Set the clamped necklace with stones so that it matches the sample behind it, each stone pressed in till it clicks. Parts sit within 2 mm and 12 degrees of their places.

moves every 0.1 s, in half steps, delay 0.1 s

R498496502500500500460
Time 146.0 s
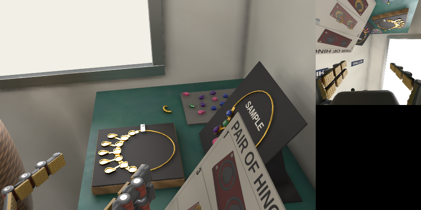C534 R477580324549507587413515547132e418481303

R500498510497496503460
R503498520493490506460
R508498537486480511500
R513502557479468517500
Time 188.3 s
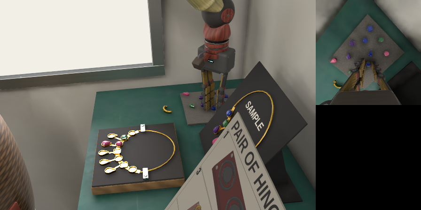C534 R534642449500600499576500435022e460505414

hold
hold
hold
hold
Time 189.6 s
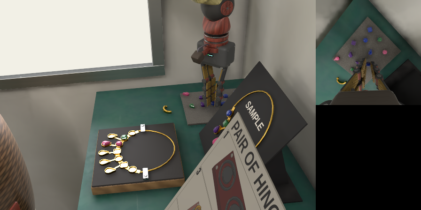C534 R533636448500600500576500435014e458499412

R406468450500514502500
R392488443498516502500
R390494441498514502500
R390498441498514502500
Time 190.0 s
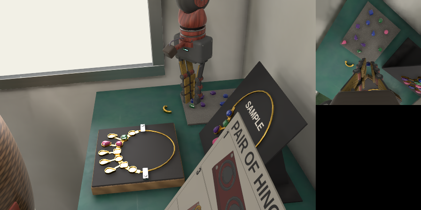C534 R515628438501600500569500427014e448483407

R390498441500516502500
R392498441500516502500
R394498442498514502500
R409500451498512502500
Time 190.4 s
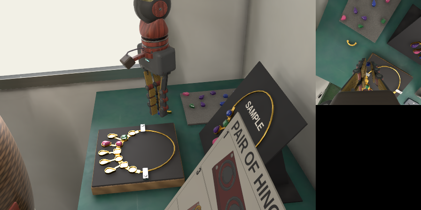C534 R492628426501600501560500420014e437473401

R428502461498510500500
R453506474
R474508485500504502500
R490504494
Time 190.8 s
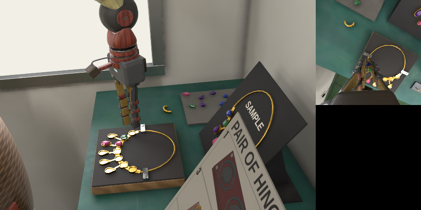C534 R476629418501600500554499416014e430468397

hold
hold
hold
R498504498
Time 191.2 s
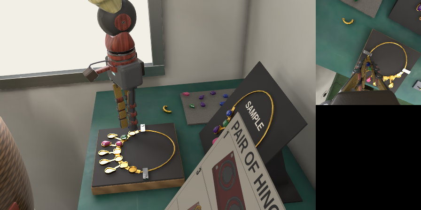C534 R475630417500600500553500415014e431468397

R498512498
R498514498
R498510500
R498508498
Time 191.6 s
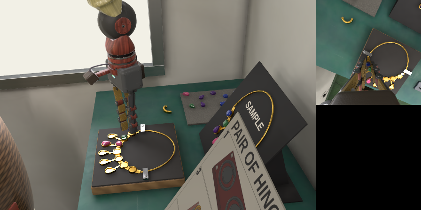C534 R475633417500600500553500415014e432470398

R498506498
R498502498
R498500498
hold
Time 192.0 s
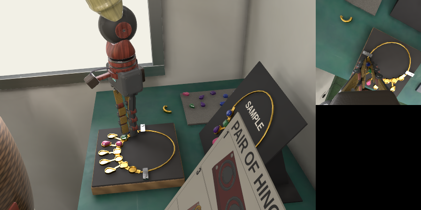C534 R475635417500600500553500415014e433471398

hold
R498496498500500500510
R498496498500500500506
hold
hold
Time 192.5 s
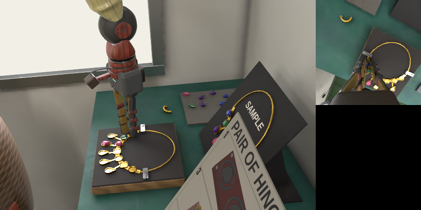C534 R475635417500600500553500415017e433471398

hold
hold
hold
hold
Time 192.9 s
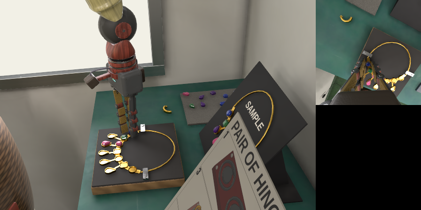C534 R475635417500600500553500415020e433471398

hold
R498494500
R498492500
R498484500
R496480501
R496484501
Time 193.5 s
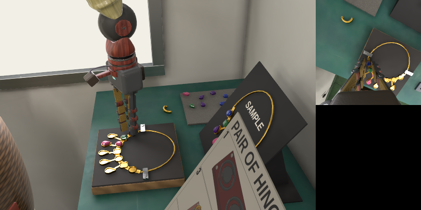C534 R475633417500600500553500415020e432470398

hold
hold
R498496498500500500480
R498496498
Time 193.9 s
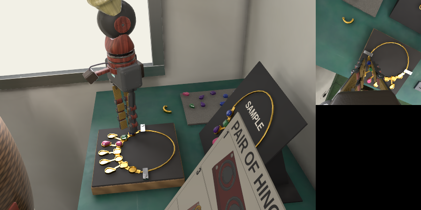C534 R475632417500600500553500415020e431469398

hold
hold
hold
hold
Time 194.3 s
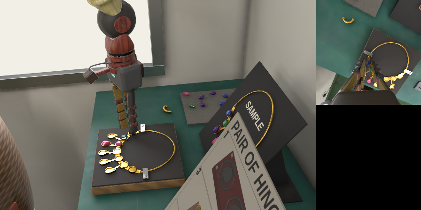C534 R475632417500600500553500415015e431469398

hold
hold
R498498498
R498502500
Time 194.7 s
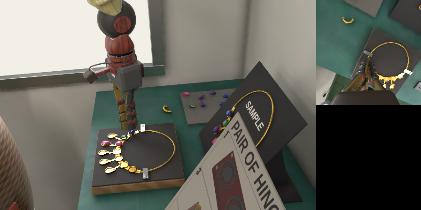C534 R475632417500600500553500415000e431469398

R496506501
R496510501
R496512499
R496510499
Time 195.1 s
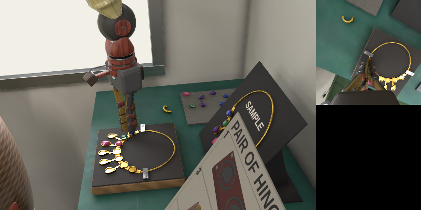C534 R475634418500600500553500415000e432471398

R495512497
hold
hold
hold
R496498499500500500522
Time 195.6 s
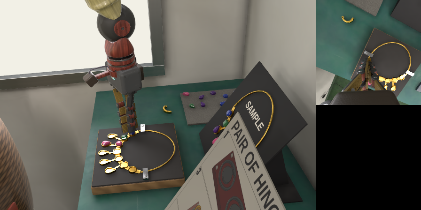C534 R475634418500600500553500415000e433471399

R500486500500498500500
R520472514500486500500
R544464529500472500500
R569474544500460500500
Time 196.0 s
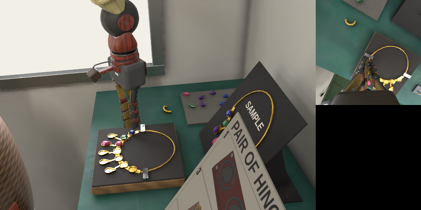C534 R478631420500600500559500419005e432470398

R590486551500454500500
R599494549500452500500
R602496544502452500500
R603496536502452500500
